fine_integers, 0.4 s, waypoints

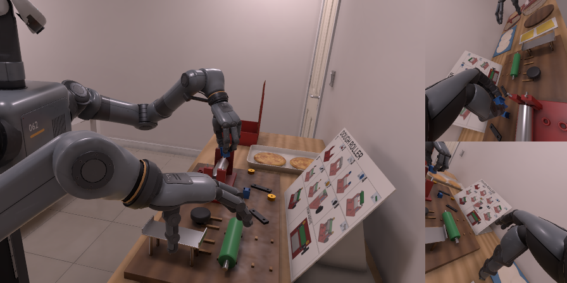R 532 -310 215, 33 16 -93, 85 38 37, 96, tips 17 -13 122, 29 106 123, 6 107 125, -18 107 121. L 587 132 191, 12 -2 -99, -46 88 -8, 16, tips 17 -27 124, 25 -59 125, 6 -61 124, -13 -42 57. Camera 522 -720 509, 3 94 -33, 100 -1 7
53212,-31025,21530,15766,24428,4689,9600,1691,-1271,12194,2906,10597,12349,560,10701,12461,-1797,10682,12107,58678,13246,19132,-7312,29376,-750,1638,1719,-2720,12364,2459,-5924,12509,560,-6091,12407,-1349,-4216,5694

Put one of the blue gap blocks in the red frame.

53226,-31039,21515,15768,24433,4691,9600,1682,-1267,12195,2905,10593,12351,560,10697,12462,-1797,10676,12109,56523,11543,19847,890,31021,-92,142,1873,-4272,11954,2363,-4958,12187,560,-5429,12121,-1325,-4138,5738
